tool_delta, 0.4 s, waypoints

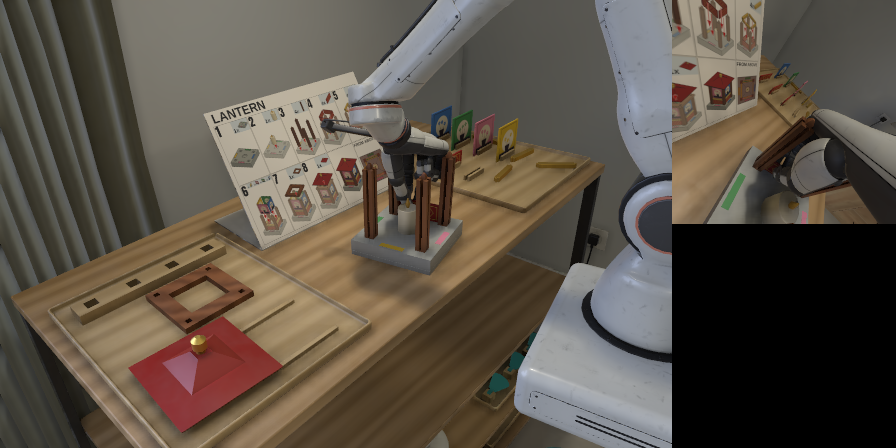R 125 510 1002, 8 100 4, 54 -8 84, 0, tips 21 57 176, 34 77 178, 9 78 178, -14 61 80, -31 59 72. Base. Camera 585, -3 49 87, 100 6 0

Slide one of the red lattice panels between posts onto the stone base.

R500500500500500500505t500497500i500503500m500503500r500500500l501500500 B500500500
